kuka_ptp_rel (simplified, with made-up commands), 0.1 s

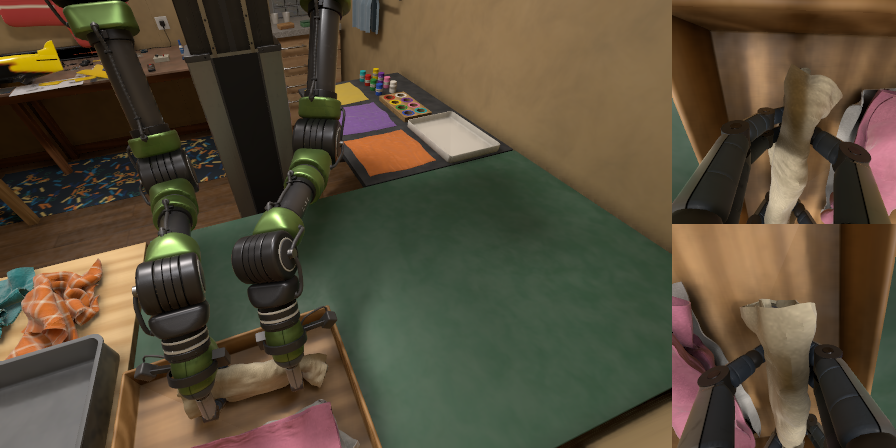R joints -6 14 88 -8 -64 -167, 621 -179 32, -1 0 -100, -100 10 1, 0, tips 0 -18 144, 12 -3 145, -12 -2 146. L joints -29 25 72 -19 -62 -150, 623 -45 33, 0 0 -100, 100 -6 0, 1, tips 0 18 144, 12 -1 145, -12 -1 145. Torso joints 613. Base. Camera 861 -24 600, -69 20 -70, 32 95 -4

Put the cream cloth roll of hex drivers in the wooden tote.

R: PTP_REL {A1 0.05, A2 0.08, A3 -0.23, A4 0.03, A5 0.15, A6 -0.03}
R: GRIP(0.6)
L: PTP_REL {A1 0.01, A2 0.15, A3 -0.29, A4 -0.02, A5 0.13, A6 0.04}
L: GRIP(0.0)
